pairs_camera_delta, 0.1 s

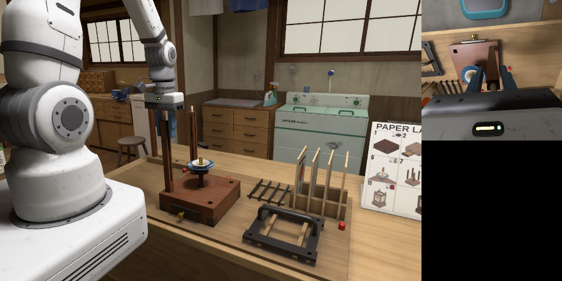R -135 -24 773, 1 95 31, -88 -14 46, 34. Base. Camera 482, -2 -95 -30

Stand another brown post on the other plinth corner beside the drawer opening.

position x=+0 y=+0 z=+0 rotation rx=-0.1 ry=+0.0 rz=+0.0
